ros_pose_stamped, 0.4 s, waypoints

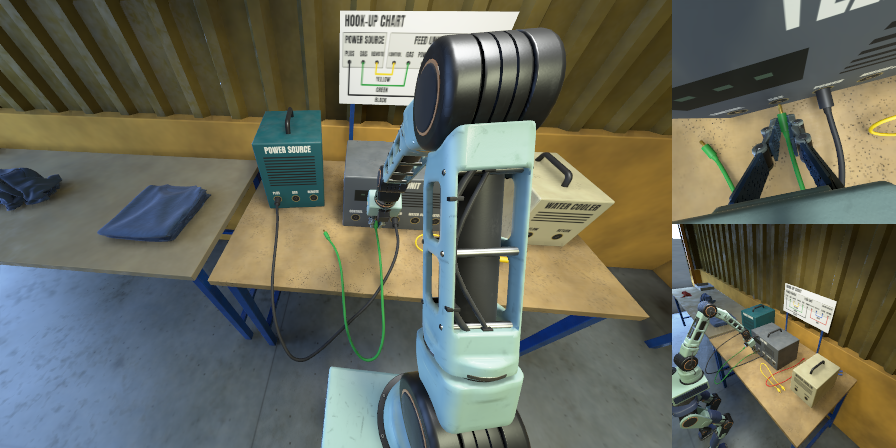R 575 51 75, 36 1 -93, 2 -100 0, 15. Base. Camera 0 143 662, 69 7 -72, 10 -100 0
pose: {position: {x: 0.5753, y: 0.0513, z: 0.0748}, orientation: {x: -0.983, y: -0.012, z: -0.181, w: 0.003}}
gripper: {position: 0.0146}
base: {forward: 0.0000, left: 0.0000, turn_left: 0.000}

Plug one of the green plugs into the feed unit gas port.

pose: {position: {x: 0.5824, y: 0.0519, z: 0.0711}, orientation: {x: -0.983, y: -0.012, z: -0.185, w: 0.004}}
gripper: {position: 0.0001}
base: {forward: -0.0001, left: 0.0007, turn_left: 0.000}
